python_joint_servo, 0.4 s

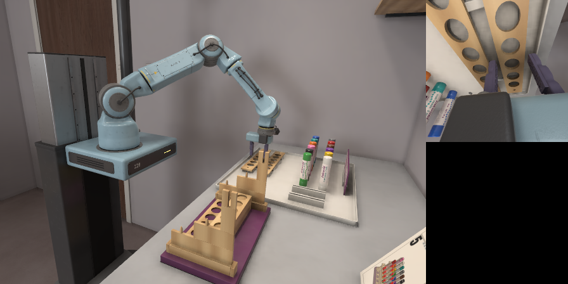R joints -52 58 -32 90 27 52 81, 545 311 38, 0 1 -100, -100 3 0, 48. Torso joints 590. Base. Camera 773 -691 382, -40 87 -28, 90 43 4
arm.servo_j([-0.910, 1.009, -0.560, 1.563, 0.467, 0.901, 1.413])
arm.gripper.move(0.048)
torso.move(0.590)
base.move(0.000, 0.000, 0.000)

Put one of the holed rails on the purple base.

arm.servo_j([-0.901, 1.038, -0.542, 1.566, 0.498, 0.862, 1.407])
